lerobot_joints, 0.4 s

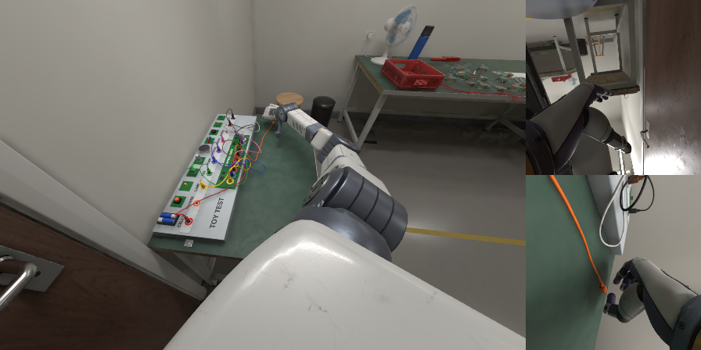R joints 18 62 -3 53 57 -27 -56, 543 -810 773, 19 -72 -67, 98 20 6, 10, tips 18 29 106, 18 65 108, 7 43 74, -10 40 66, -21 39 59. L joints -41 13 11 54 144 -107 57, 92 277 596, 68 -20 70, -24 85 47, 96, tips 15 12 123, 21 -106 124, 4 -106 125, -13 -107 122, -28 -104 102. Torso joints 580. Base. Head -55 48. Camera 94 -64 1290, 38 -54 -75, -82 -57 0
{"right_j1.pos": 18.4, "right_j2.pos": 62.1, "right_j3.pos": -3.4, "right_j4.pos": 53.4, "right_j5.pos": 57.0, "right_j6.pos": -26.7, "right_j7.pos": -56.2, "right_grip.pos": 10, "right_thumb_x.pos": 17.9, "right_thumb_y.pos": 29.1, "right_thumb_z.pos": 106.5, "right_index_x.pos": 17.5, "right_index_y.pos": 64.8, "right_index_z.pos": 107.6, "right_middle_x.pos": 6.6, "right_middle_y.pos": 43.5, "right_middle_z.pos": 74.0, "right_ring_x.pos": -9.8, "right_ring_y.pos": 40.4, "right_ring_z.pos": 65.9, "right_little_x.pos": -21.3, "right_little_y.pos": 38.7, "right_little_z.pos": 59.3, "left_j1.pos": -41.1, "left_j2.pos": 12.8, "left_j3.pos": 11.4, "left_j4.pos": 53.6, "left_j5.pos": 144.0, "left_j6.pos": -106.5, "left_j7.pos": 56.5, "left_grip.pos": 100, "left_thumb_x.pos": 15.0, "left_thumb_y.pos": 12.0, "left_thumb_z.pos": 123.1, "left_index_x.pos": 21.1, "left_index_y.pos": -105.7, "left_index_z.pos": 124.2, "left_middle_x.pos": 4.0, "left_middle_y.pos": -106.2, "left_middle_z.pos": 125.3, "left_ring_x.pos": -12.5, "left_ring_y.pos": -106.9, "left_ring_z.pos": 121.5, "left_little_x.pos": -28.2, "left_little_y.pos": -104.4, "left_little_z.pos": 102.2, "t1.pos": 580.2, "forward.pos": 0.0, "left.pos": 0.0, "turn_left.pos": 0.0, "pan.pos": -55.0, "tilt.pos": 48.3}

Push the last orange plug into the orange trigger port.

{"right_j1.pos": 16.6, "right_j2.pos": 59.6, "right_j3.pos": -3.4, "right_j4.pos": 52.0, "right_j5.pos": 53.1, "right_j6.pos": -19.8, "right_j7.pos": -55.5, "right_grip.pos": 10, "right_thumb_x.pos": 17.8, "right_thumb_y.pos": 28.7, "right_thumb_z.pos": 106.5, "right_index_x.pos": 17.7, "right_index_y.pos": 64.9, "right_index_z.pos": 107.5, "right_middle_x.pos": 6.6, "right_middle_y.pos": 43.5, "right_middle_z.pos": 74.2, "right_ring_x.pos": -9.8, "right_ring_y.pos": 40.4, "right_ring_z.pos": 65.8, "right_little_x.pos": -21.1, "right_little_y.pos": 38.7, "right_little_z.pos": 59.3, "left_j1.pos": -41.1, "left_j2.pos": 12.8, "left_j3.pos": 11.4, "left_j4.pos": 53.7, "left_j5.pos": 144.0, "left_j6.pos": -106.4, "left_j7.pos": 56.5, "left_grip.pos": 100, "left_thumb_x.pos": 15.0, "left_thumb_y.pos": 12.0, "left_thumb_z.pos": 123.1, "left_index_x.pos": 21.1, "left_index_y.pos": -105.6, "left_index_z.pos": 124.2, "left_middle_x.pos": 4.0, "left_middle_y.pos": -106.2, "left_middle_z.pos": 125.3, "left_ring_x.pos": -12.6, "left_ring_y.pos": -106.9, "left_ring_z.pos": 121.5, "left_little_x.pos": -28.2, "left_little_y.pos": -104.4, "left_little_z.pos": 102.2, "t1.pos": 580.2, "forward.pos": -0.1, "left.pos": 0.0, "turn_left.pos": 0.0, "pan.pos": -54.9, "tilt.pos": 48.3}
